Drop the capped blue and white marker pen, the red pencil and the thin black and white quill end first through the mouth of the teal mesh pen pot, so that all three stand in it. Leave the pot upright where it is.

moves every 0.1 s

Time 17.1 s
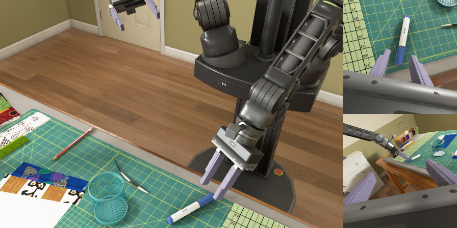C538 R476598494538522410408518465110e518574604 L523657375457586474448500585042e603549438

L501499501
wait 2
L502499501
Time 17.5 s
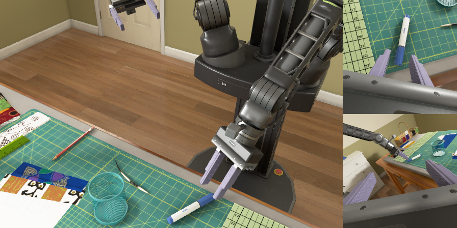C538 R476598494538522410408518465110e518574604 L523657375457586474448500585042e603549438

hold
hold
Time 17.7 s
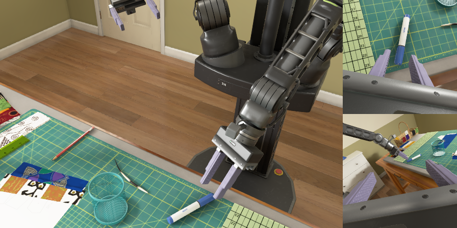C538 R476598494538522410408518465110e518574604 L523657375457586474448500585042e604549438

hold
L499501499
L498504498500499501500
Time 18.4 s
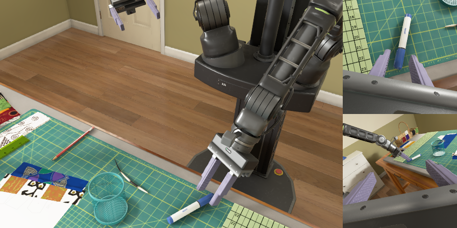C538 R476598494538522410408518465110e518574604 L520662374457586473447500585042e599552437

L500509499
L500506499e494503499
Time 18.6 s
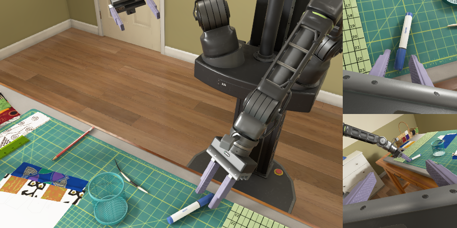C538 R476598494538522410408518465110e518574604 L520665373457586472447500585042e598553436

hold
hold
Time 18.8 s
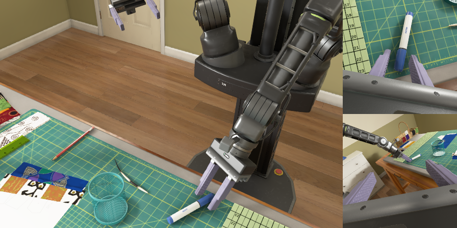C538 R476598494538522410408518465110e518574604 L520665373457586472447500585042e597553437

hold
L501500500500500500460
L501500500500500500460
L501499501500500500460
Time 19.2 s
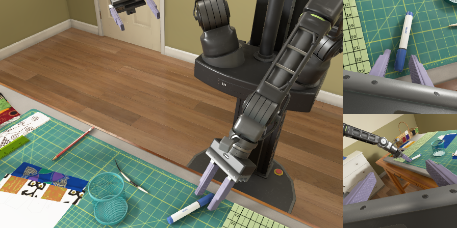C538 R476598494538522410408518465110e518574604 L520666373457586472447500585042e596553436

L502499501
L502499500500500500460
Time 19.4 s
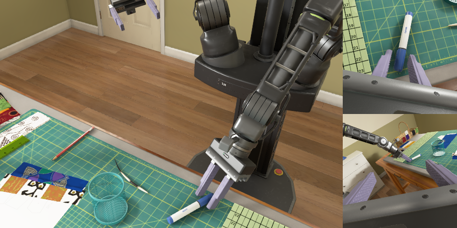C538 R476598494538522410408518465110e518574604 L520665373457586472447500585032e596553437

hold
hold
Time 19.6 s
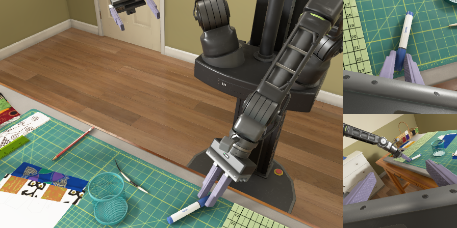C538 R476598494538522410408518465110e518574604 L520665373457586472447500585020e596553437

hold
hold
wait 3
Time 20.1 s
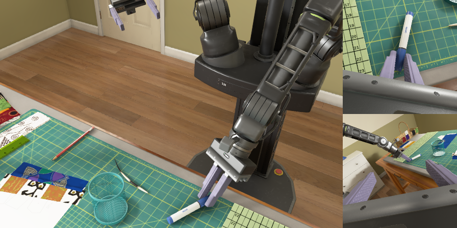C538 R476598494538522410408518465110e518574604 L520665373457586472447500585019e596553437

L501494500
L500487500
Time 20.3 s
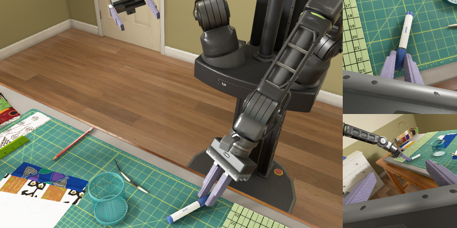C538 R476598494538522410408518465110e518574604 L520664373457586472447500585019e597553437

L497478500
L493470500497503500500
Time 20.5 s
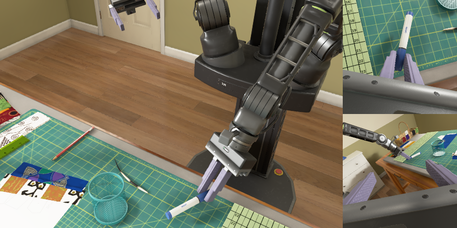C538 R476598494538522410408518465110e518574604 L519659373457586472447501585019e597551439

L487462498491512497500
L482459497485520493500
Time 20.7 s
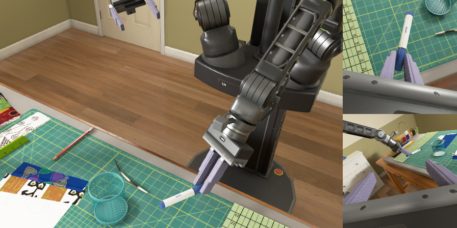C538 R476598494538522410408518465110e518574604 L515650372456585470458510590019e597548442

L479462497481525491500
L478467497479527490500
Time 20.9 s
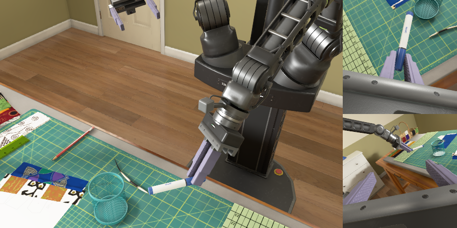C538 R476598494538522410408518465110e518574604 L510642372456583466477526594019e596547445

L476470496478527490500
L475472496478527489500
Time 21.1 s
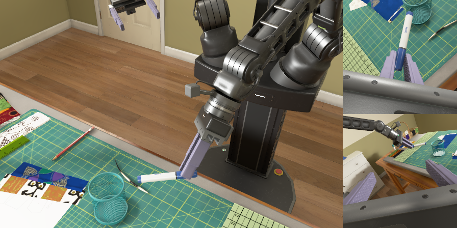C538 R476598494538522410408518465110e518574604 L505636371455581461499543590019e595546446

L474473496478527488500
L473474496478526487500
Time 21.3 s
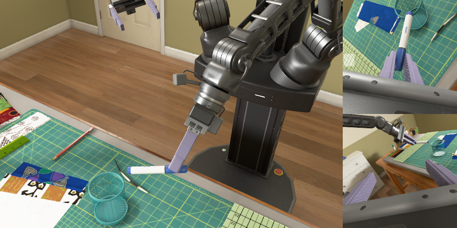C538 R476598494538522410408518465110e518574604 L499630370455578457522556580019e592547447

L472475496478526486500
L472476496478525486500
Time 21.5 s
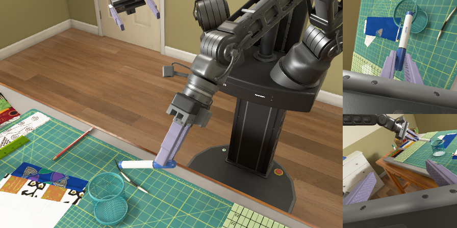C538 R476598494538522410408518465110e518574604 L492625369455576453543564563019e589548448

L471477496478525485500
L471479496478525484500
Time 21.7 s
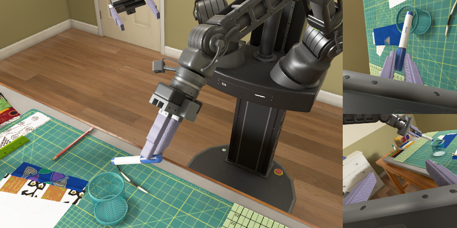C538 R476598494538522410408518465110e518574604 L487621368455574451557567548019e586550449

L472481496477524483500
L473482496477524483500
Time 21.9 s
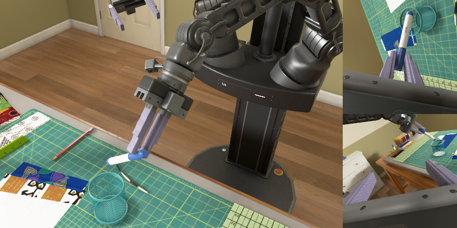C538 R476598494538522410408518465110e518574604 L479616367455571445576563518019e581553449

L474483497477523482500
L475485496477523481500
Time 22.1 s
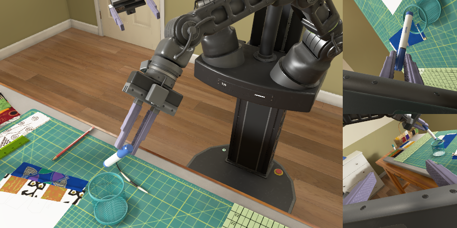C538 R476598494538522410408518465110e518574604 L473613366455567442585552494019e577556449

L477488497477523480500
L479490497477522480500
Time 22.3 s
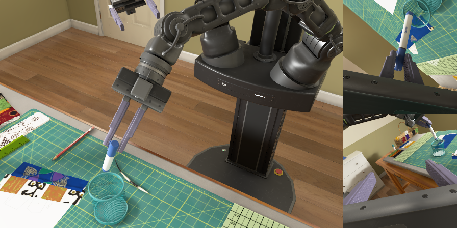C538 R476598494538522410408518465110e518574604 L468611365455564438589535471019e573560449

L481491498478520480500
L483494498481517482500
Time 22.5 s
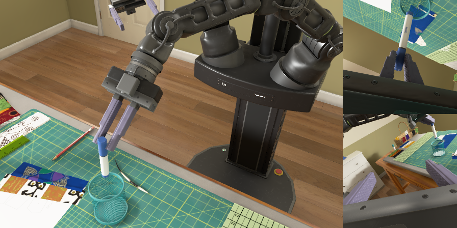C538 R476598494538522410408518465110e518574604 L463609365455561435587515454019e570564449

L487499499486512488500
L493502499492507493500
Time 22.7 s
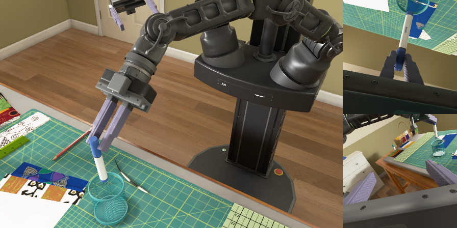C538 R476598494538522410408518465110e518574604 L461610365455559433584504446019e567567449

L497501500
L500500501
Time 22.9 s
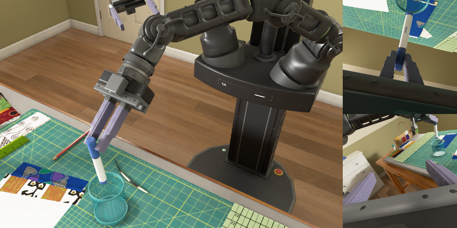C538 R476598494538522410408518465110e518574604 L460610365455559433584502445019e566568449

hold
hold
hold
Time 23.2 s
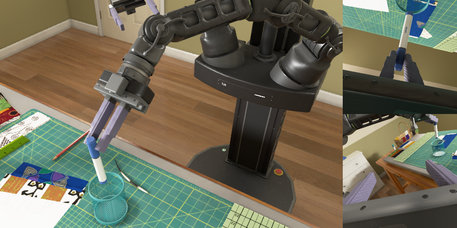C538 R476598494538522410408518465110e518574604 L460610365455558433584502445019e566568449

L501505501499500500500
L501512501498501500500
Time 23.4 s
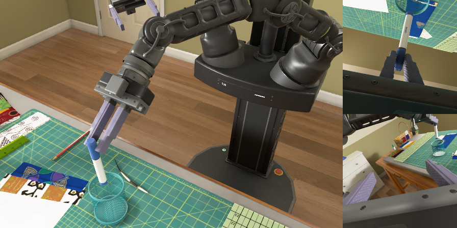C538 R476598494538522410408518465110e518574604 L460611365455558432584502445019e566568449

L502522503498501501500e500497502
L503529504498500501500e499499504
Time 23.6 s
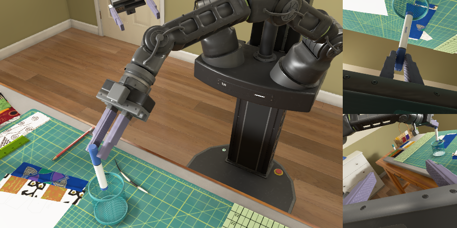C538 R476598494538522410408518465110e518574604 L460618365454557432583501445019e566568450

L503535504
L504536503
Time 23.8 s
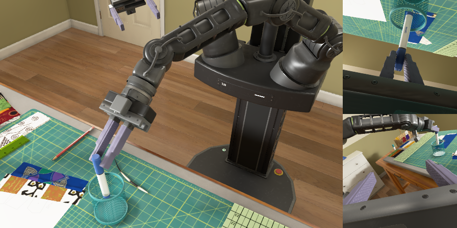C538 R476598494538522410408518465110e518574604 L460626366454556431583501445019e565568451

L504532503
L504527503
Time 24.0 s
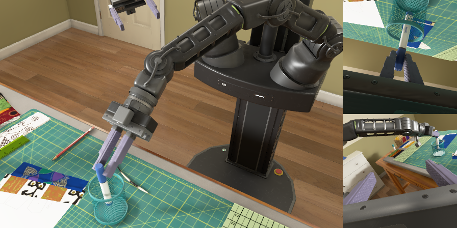C538 R476598494538522410408518465110e518574604 L461631366454556431583501445019e564570452

L503519502
L502513502500500500523
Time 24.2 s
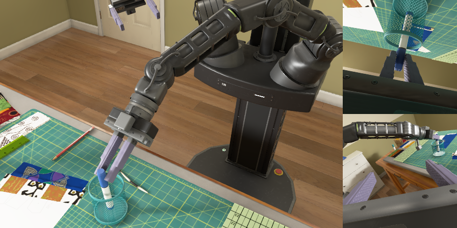C538 R476598494538522410408518465110e518574604 L461637367454556431583501445019e562571453

L502506501
hold
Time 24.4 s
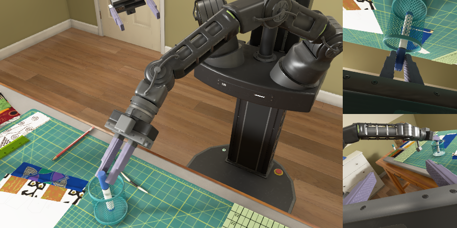C538 R476598494538522410408518465110e518574604 L461638367454556431583501445019e562571454

hold
hold
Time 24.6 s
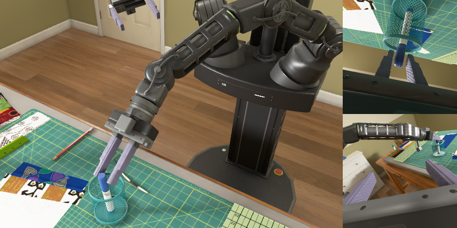C538 R476598494538522410408518465110e518574604 L461638367454556431583501445029e562571454

hold
hold
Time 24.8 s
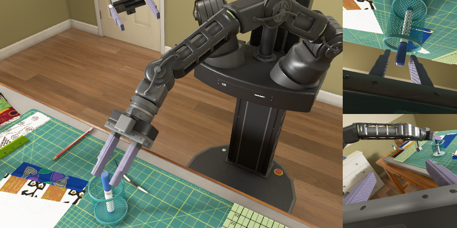C538 R476598494538522410408518465110e518574604 L461638367454556431583501445042e562571454

hold
hold
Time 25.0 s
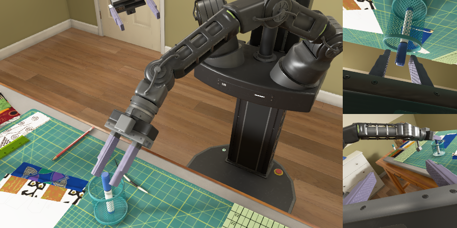C538 R476598494538522410408518465110e518574604 L461638367454556431583501445042e562571454

hold
hold
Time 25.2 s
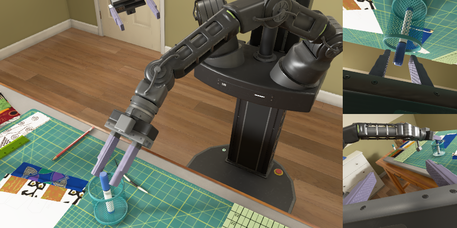C538 R476598494538522410408518465110e518574604 L461638367454556431583501445042e562571454

hold
hold
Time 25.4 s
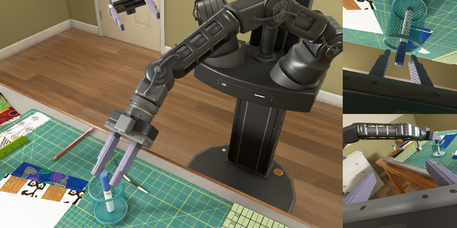C538 R476598494538522410408518465110e518574604 L461638367454556431583501445042e562571454

hold
hold
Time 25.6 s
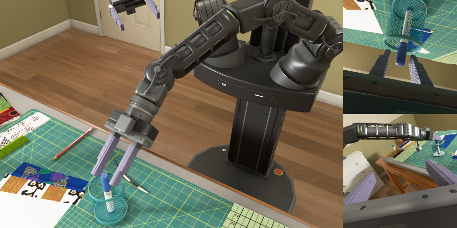C538 R476598494538522410408518465110e518574604 L461638367454556431583501445042e562571454

hold
hold
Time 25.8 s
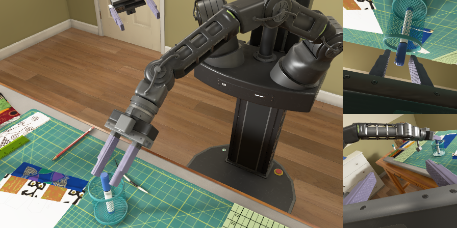C538 R476598494538522410408518465110e518574604 L461638367454556431583501445042e562571454

hold
hold
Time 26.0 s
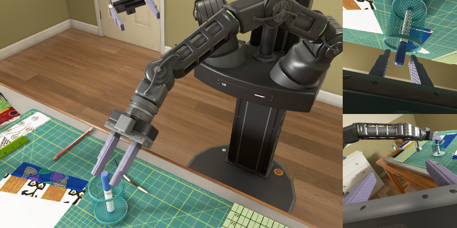C538 R476598494538522410408518465110e518574604 L461638367454556431583501445042e562571454

Re501491496
Re502483492
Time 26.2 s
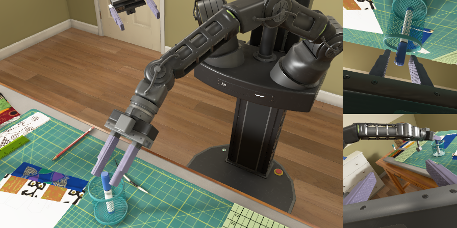C538 R476598494538522410408518465110e519573604 L461638367454556431583501445042e562571454

R501500499500500500460e502480489 L502498500
R496502493501501500460 L505491504
